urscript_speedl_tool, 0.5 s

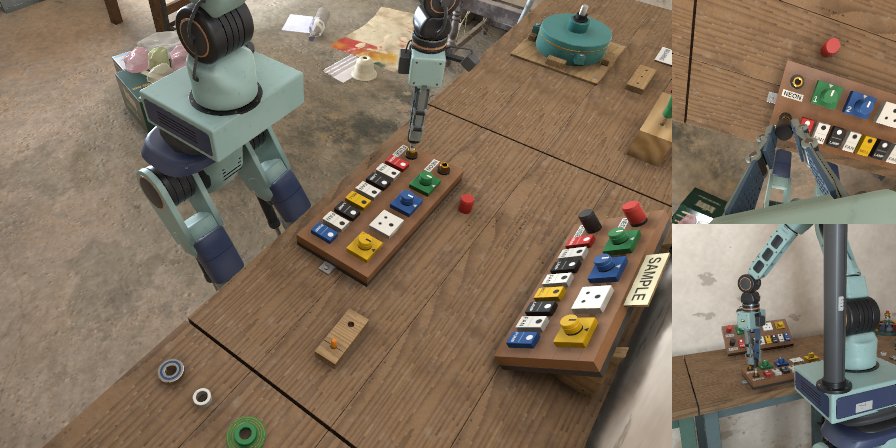R 178 669 893, 0 100 0, -10 0 -100, 27. Base. Camera 777, 1 74 68, 100 -2 0

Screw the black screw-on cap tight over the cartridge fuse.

speedl(in_tool([-0.002, 0.005, 0.004, 0.01, 0.00, -0.08]), a=5)
rq_move(225)
set_base([0.000, 0.000, 0.000])
